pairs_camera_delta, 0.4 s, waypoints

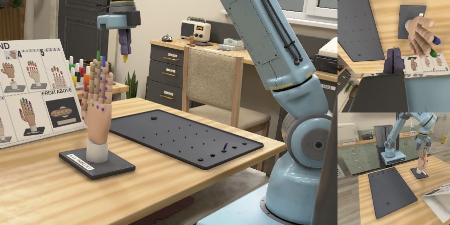R -109 -160 1165, 6 98 18, -58 18 -79, 1. Base. Camera 466, 10 -96 -27

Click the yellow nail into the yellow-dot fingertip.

position x=-71 y=-24 z=-41 rotation rx=-1.3 ry=+14.3 rz=+2.2 grip=-1 | base forward=+0 left=+0 turn_left=+0.0
